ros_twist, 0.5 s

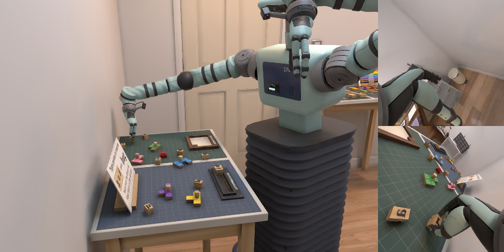R 565 -459 35, 10 -3 -99, 23 97 0, 13, tips 13 20 104, 13 55 105, 6 36 60. L 435 351 407, 0 1 -100, -64 -77 -1, 81, tips 13 10 103, 18 -89 104, 3 -90 105. Base. Camera 954 801 497, -46 -83 -31, -87 49 -4

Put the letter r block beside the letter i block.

right_twist: {linear: {x: -0.048, y: 0.165, z: 0.067}, angular: {x: 0.01, y: 0.00, z: 0.40}}
right_gripper: {position: 0.000}
right_thumb: {thumb_x: 0.000, thumb_y: 0.004, thumb_z: -0.002}
right_index: {index_x: 0.001, index_y: -0.002, index_z: -0.001}
right_middle: {middle_x: 0.000, middle_y: 0.000, middle_z: -0.008}
left_twist: {linear: {x: -0.001, y: 0.000, z: 0.000}, angular: {x: 0.00, y: 0.00, z: 0.00}}
left_gripper: {position: 0.081}
left_thumb: {thumb_x: 0.000, thumb_y: 0.000, thumb_z: 0.000}
left_index: {index_x: 0.000, index_y: 0.000, index_z: 0.000}
left_middle: {middle_x: 0.000, middle_y: 0.000, middle_z: 0.000}
cmd_vel: {linear: {x: 0.000, y: 0.000}, angular: {z: 0.000}}
